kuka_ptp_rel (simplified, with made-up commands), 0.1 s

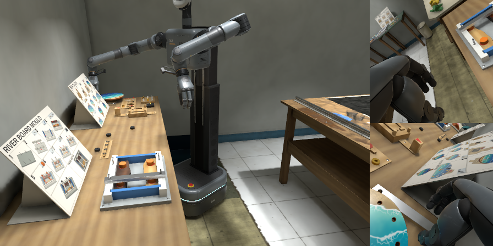R joints 17 76 -25 63 121 -72 -87, 472 -562 89, 0 1 -100, 50 87 1, 42, tips 17 18 124, 26 76 124, 6 76 124, -13 40 67. L joints 95 101 -109 117 -118 77 -71, 461 418 216, 1 0 -100, -36 -93 0, 39, tips 17 -19 124, 26 -75 125, 6 -74 125, -13 -40 66. Torso joints 724. Base. Camera 1269 1334 590, -62 -70 -36, -74 67 -2

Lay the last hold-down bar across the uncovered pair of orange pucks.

R: PTP_REL {A1 0.79, A2 -1.53, A3 -0.52, A4 -1.07, A5 -1.04, A6 0.33, A7 -0.25}
R: GRIP(42.0)
L: PTP_REL {A1 0.01, A2 -0.07, A3 0.02, A4 -0.02, A5 0.02, A6 0.05, A7 0.03}
L: GRIP(39.3)
